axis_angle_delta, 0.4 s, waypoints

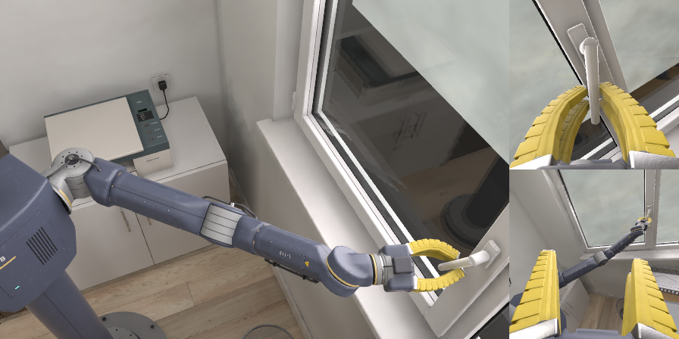R 423 -128 1578, 17 98 -7, 90 -18 -40, 110. L 983 472 1396, 80 60 3, 58 -75 -32, 14. Camera 892 -131 2269, -36 51 -78, 82 57 0

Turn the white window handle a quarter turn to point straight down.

right position: 0.2 -0.1 -0.1; rotation: 0.52 0.81 0.26 0.1
left position: 2.4 -2.2 -0.7; rotation: -0.58 -0.70 -0.41 15.3; gripper: 0.0
